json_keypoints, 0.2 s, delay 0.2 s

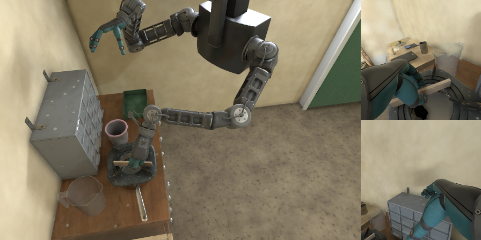R 583 -172 441, 50 42 -76, 84 -44 31, 96, tips 15 -12 123, 21 106 124, 4 106 125, -13 107 122. L 748 132 127, 31 -20 -93, -72 -69 -9, 20, tips 15 -30 124, 23 -65 125, 6 -66 125, -10 -40 66. Base. Camera 951 626 958, -46 -47 -75, -72 70 0
{"right": {"points": [523.4, -223.0, 531.4, 534.1, -146.9, 422.5, 632.1, -197.6, 458.5], "thumb": [14.9, -12.0, 123.1], "index": [21.1, 105.6, 124.2], "middle": [3.9, 106.3, 125.3], "ring": [-12.6, 106.7, 121.6]}, "left": {"points": [711.1, 156.2, 238.3, 733.8, 118.8, 124.9, 762.5, 146.1, 128.6], "thumb": [15.2, -30.5, 123.6], "index": [23.3, -64.9, 124.9], "middle": [6.3, -65.6, 124.5], "ring": [-9.9, -40.1, 65.8]}, "base": [0.0, 0.0, 0.000]}

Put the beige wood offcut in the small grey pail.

{"left": {"points": [711.4, 156.6, 236.7, 733.2, 118.3, 123.1, 763.8, 147.5, 127.1], "thumb": [15.2, -27.9, 124.4], "index": [23.3, -66.1, 125.8], "middle": [6.3, -66.4, 125.4]}, "base": [-0.1, 0.1, 0.000]}
